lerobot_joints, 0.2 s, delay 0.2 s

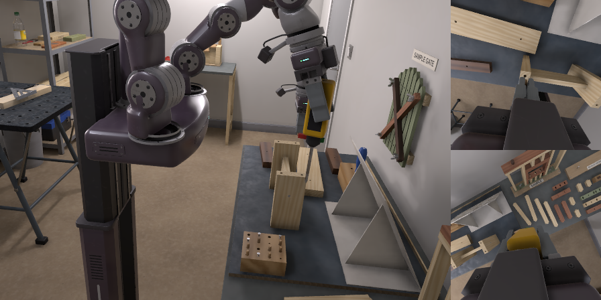R joints 15 -11 18 110 -1 40 2, 415 -286 1352, 37 -11 -92, -29 -96 0, 46. L joints 15 44 1 107 0 29 -15, 453 295 1102, 0 0 -100, 0 -100 0, 6. Torso joints 919. Base. Camera 280 -1007 1572, -6 91 -41, 99 9 6
{"right_j1.pos": 15.1, "right_j2.pos": -10.8, "right_j3.pos": 17.6, "right_j4.pos": 110.1, "right_j5.pos": -0.7, "right_j6.pos": 40.4, "right_j7.pos": 2.0, "right_grip.pos": 49, "left_j1.pos": 15.2, "left_j2.pos": 43.6, "left_j3.pos": 0.6, "left_j4.pos": 107.0, "left_j5.pos": 0.0, "left_j6.pos": 28.7, "left_j7.pos": -15.4, "left_grip.pos": 6, "t1.pos": 918.7, "forward.pos": 0.0, "left.pos": 0.0, "turn_left.pos": 0.0}

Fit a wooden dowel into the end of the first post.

{"right_j1.pos": 15.0, "right_j2.pos": -10.7, "right_j3.pos": 17.6, "right_j4.pos": 110.0, "right_j5.pos": -0.8, "right_j6.pos": 40.6, "right_j7.pos": 2.1, "right_grip.pos": 39, "left_j1.pos": 15.3, "left_j2.pos": 44.6, "left_j3.pos": 1.3, "left_j4.pos": 106.9, "left_j5.pos": 0.0, "left_j6.pos": 27.2, "left_j7.pos": -15.5, "left_grip.pos": 0, "t1.pos": 918.7, "forward.pos": 0.1, "left.pos": 0.0, "turn_left.pos": 0.0}
